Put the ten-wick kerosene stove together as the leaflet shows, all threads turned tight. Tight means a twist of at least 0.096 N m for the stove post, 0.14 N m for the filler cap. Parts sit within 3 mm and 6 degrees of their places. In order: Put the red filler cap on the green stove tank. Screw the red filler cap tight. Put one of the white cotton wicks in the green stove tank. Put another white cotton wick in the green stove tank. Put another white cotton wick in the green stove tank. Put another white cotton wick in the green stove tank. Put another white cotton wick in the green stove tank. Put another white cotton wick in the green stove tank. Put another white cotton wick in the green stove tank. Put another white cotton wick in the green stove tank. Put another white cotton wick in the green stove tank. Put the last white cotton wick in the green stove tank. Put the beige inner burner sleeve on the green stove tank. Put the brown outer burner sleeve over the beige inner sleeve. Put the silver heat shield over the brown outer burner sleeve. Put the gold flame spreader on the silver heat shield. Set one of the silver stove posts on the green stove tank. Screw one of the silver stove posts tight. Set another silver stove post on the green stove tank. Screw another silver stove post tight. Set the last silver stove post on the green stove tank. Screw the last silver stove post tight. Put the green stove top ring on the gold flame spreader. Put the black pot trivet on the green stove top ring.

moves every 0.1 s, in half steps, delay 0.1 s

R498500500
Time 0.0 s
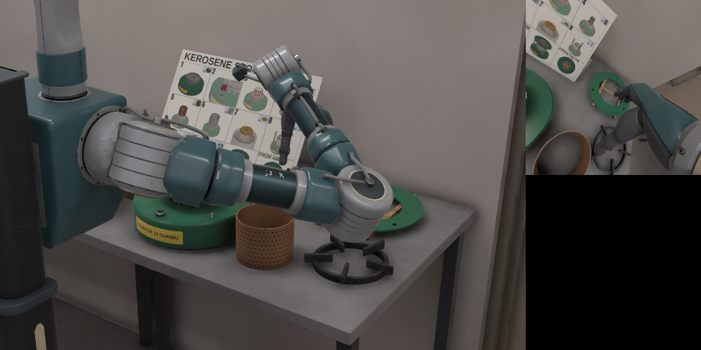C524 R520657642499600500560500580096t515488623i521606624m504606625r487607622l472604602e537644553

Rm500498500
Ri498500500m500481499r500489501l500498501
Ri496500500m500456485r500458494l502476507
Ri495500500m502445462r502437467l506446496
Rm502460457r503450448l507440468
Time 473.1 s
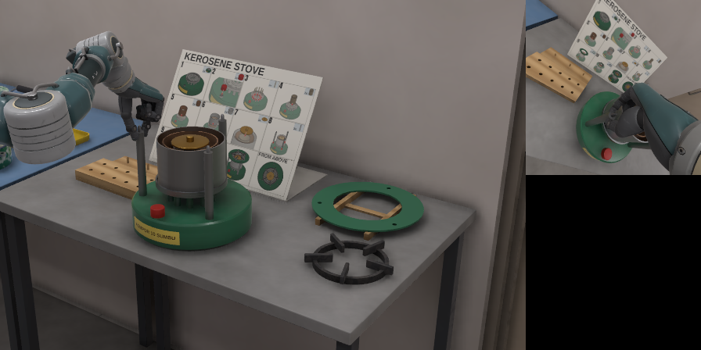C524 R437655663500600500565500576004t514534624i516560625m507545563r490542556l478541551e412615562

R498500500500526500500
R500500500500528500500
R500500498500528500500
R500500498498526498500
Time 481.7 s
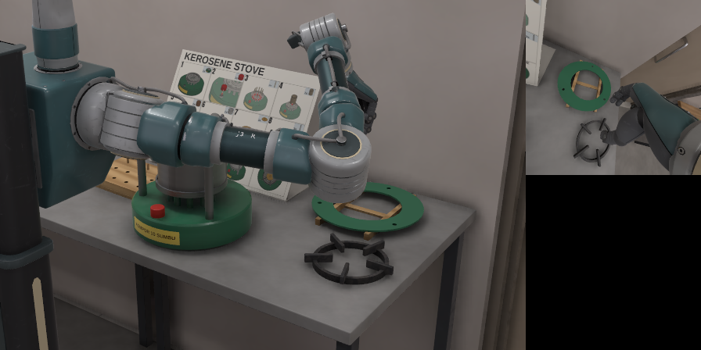C524 R542650646487598488578517561060t515510624i523584625m506586625r490540566l479539559e530629558

R502578548496484508500t500501500i500499500r500500499
R501580536496488506500m500499500r500499500
R499580524498492504500r500500501
R499580518500496502500t500498500e496520502
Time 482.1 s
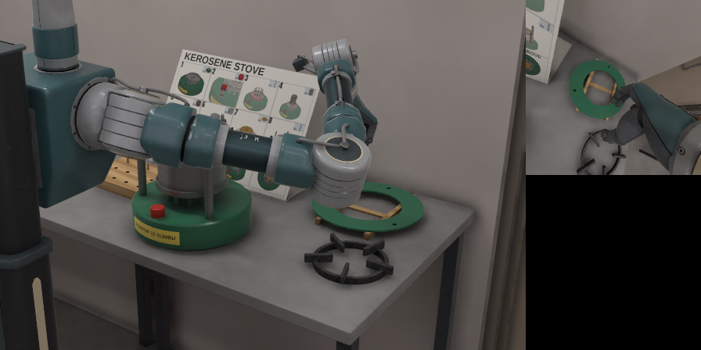C524 R543667654483597483570524567057t515511624i523583625m506584625r490540566l479539559e530636564

R500578512500496502500
R498576508
R498572504r500500499
R498566502
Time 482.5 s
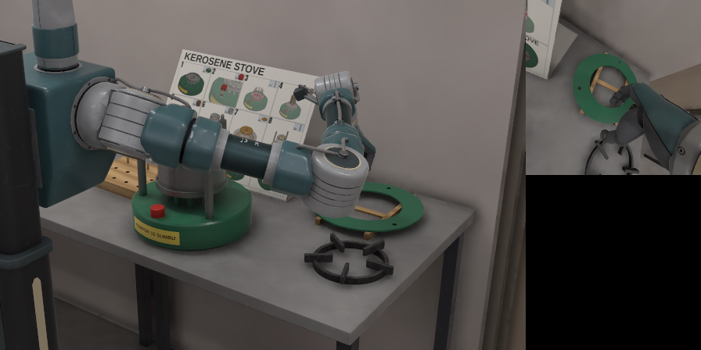C524 R543684656482597483569525568058t515511624i523583625m506583625r490540566l479539559e528640564

R498552500
R496534500
R496516500
hold
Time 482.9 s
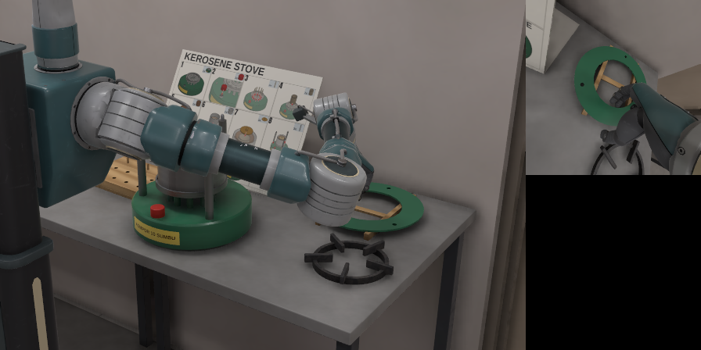C524 R543692656482597483569525568058t515510624i523583625m506583625r490540566l479539559e528643564

hold
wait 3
R500510504498498500500
R502522508
R500536510500498500500
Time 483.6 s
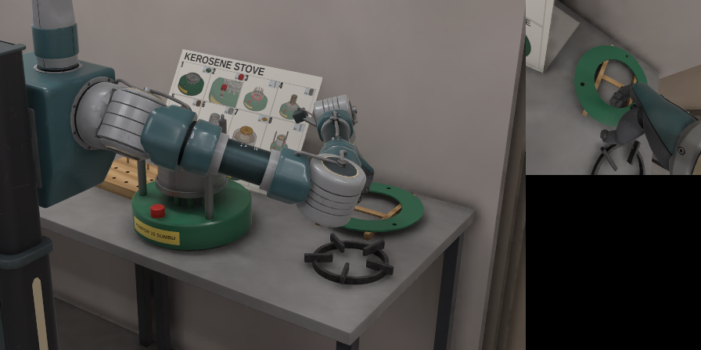C524 R543694657482597482568526568058t515510624i523583625m506583625r490540566l479539559e528644565

R500542506
R498538502
R498526502
R498514500
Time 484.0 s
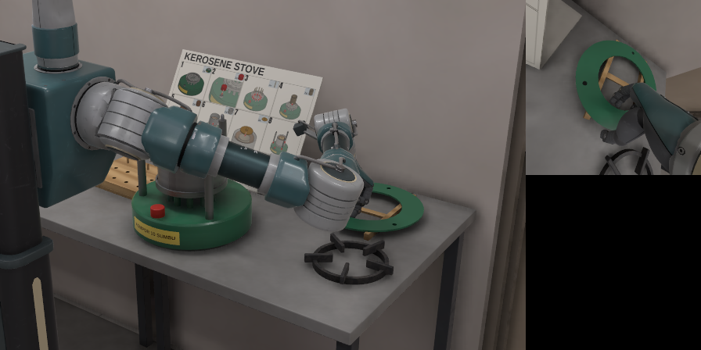C524 R543701658482597482568525569058t515510624i523583625m506583625r490540566l479539559e527647566

hold
hold
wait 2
R496504500
R496510500
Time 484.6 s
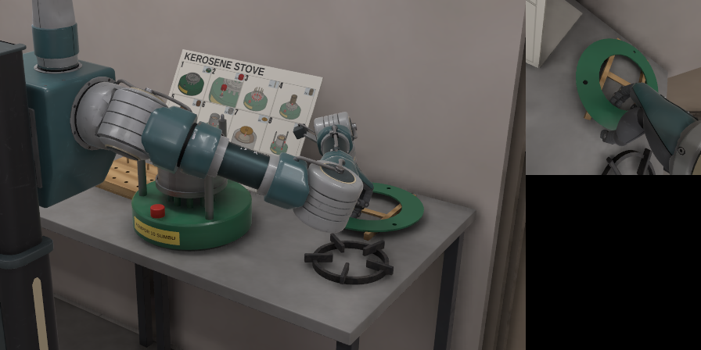C524 R544702658482597482568525569058t515510624i523583625m506583625r490540566l479539559e527647566

R496512500
R498500500
hold
hold
hold
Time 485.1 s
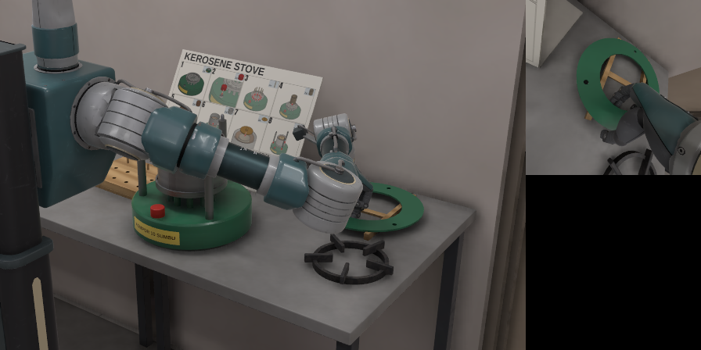C524 R543703658482597482568525569058t515511624i524583625m506583625r490540566l479539559e526647566

hold
Ri501501500
Rt500501500i501500500m500499500
Rt500505500i500495500m500495500
hold
Rt500505500i500495500m500495500
Rt500504500i500495500m500495500
Rt500504500i500495500m500495500
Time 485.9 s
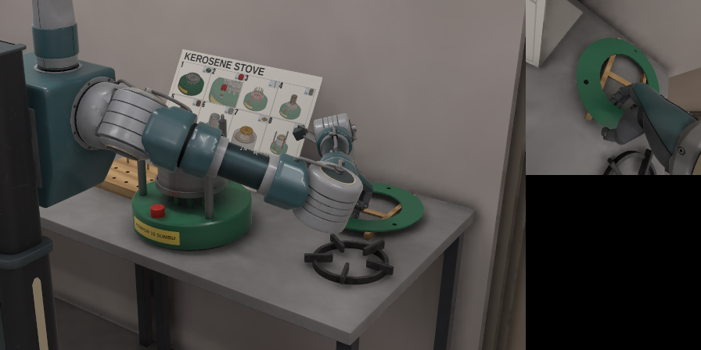C524 R543703658482597482568525569046t515516624i524577625m506577625r490540566l479539559e526647566

Rt500504500i500495500m500495500
Rt500499500i500499500m500495500
Rt500503500i500498500m500499500
Rt501510498i499496499m500497498r500500498l500500498
Rt501516497i499494499m500495498r500500497
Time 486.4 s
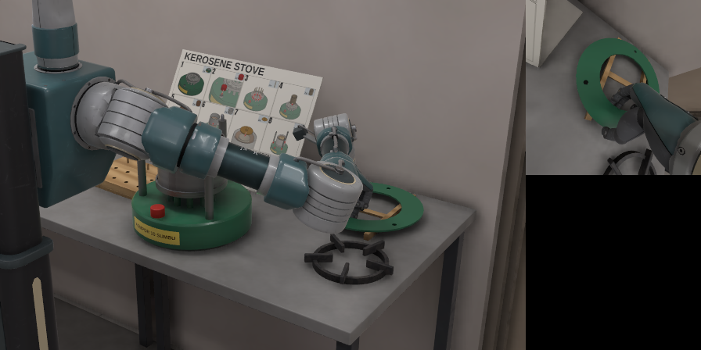C524 R543703658482597482568525569042t515517625i524574626m506573626r490540566l479539559e526647566

Ri499494499r500500497l501500497
Rt501514498i500492499m500493498r500500497
Ri500492499m500492498r500500497l501501498
Rr500500497l500500498
